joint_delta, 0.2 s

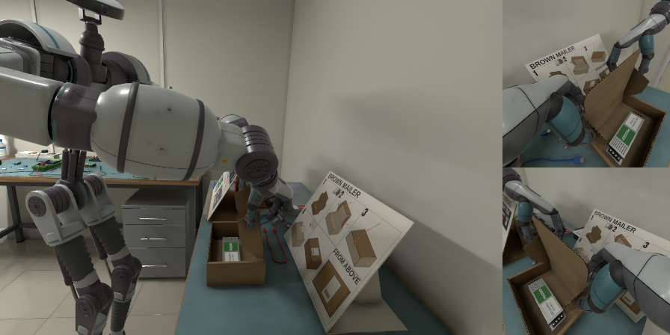R joints 90 54 -91 86 116 -48 -21, 722 -221 186, -26 24 -94, 70 71 -1, 49, tips 19 23 153, 30 92 155, 6 93 154. L joints 71 39 -71 111 44 -60 66, 664 -22 187, -7 -34 -94, -98 22 0, 49, tips 19 -23 153, 30 -92 154, 6 -92 155. Torso joints 541. Base. Camera 786 -827 468, -16 96 -23, 98 18 5

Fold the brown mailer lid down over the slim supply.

R500529489543495518509499t502501500i500500500m500500500 L485501499533471484528499t503499500i500499500m500500500 B500500500
